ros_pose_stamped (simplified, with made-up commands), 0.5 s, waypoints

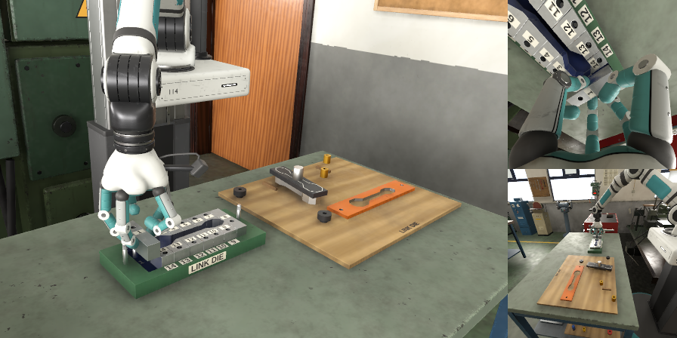R 549 -366 72, 1 0 -100, 0 -100 0, 21, tips 0 -21 146, 26 -8 108, 11 14 146, -10 14 146, -25 -9 108. Base. Camera 1150 -684 457, -68 64 -36, 67 74 6
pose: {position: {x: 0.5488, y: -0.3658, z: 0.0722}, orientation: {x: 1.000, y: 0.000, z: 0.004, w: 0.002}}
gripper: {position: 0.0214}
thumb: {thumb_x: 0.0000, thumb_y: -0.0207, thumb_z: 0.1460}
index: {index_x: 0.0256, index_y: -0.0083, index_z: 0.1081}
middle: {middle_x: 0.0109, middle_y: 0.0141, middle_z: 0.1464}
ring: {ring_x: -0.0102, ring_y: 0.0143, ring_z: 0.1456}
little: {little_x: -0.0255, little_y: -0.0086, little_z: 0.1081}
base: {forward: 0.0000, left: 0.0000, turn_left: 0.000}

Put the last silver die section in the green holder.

pose: {position: {x: 0.5489, y: -0.3637, z: 0.0607}, orientation: {x: 1.000, y: 0.000, z: 0.004, w: 0.002}}
gripper: {position: 0.0065}
thumb: {thumb_x: 0.0000, thumb_y: -0.0100, thumb_z: 0.1403}
index: {index_x: 0.0256, index_y: -0.0082, index_z: 0.1085}
middle: {middle_x: 0.0070, middle_y: 0.0060, middle_z: 0.1418}
ring: {ring_x: -0.0061, ring_y: 0.0061, ring_z: 0.1409}
little: {little_x: -0.0255, little_y: -0.0085, little_z: 0.1084}
base: {forward: -0.0002, left: 0.0001, turn_left: 0.000}
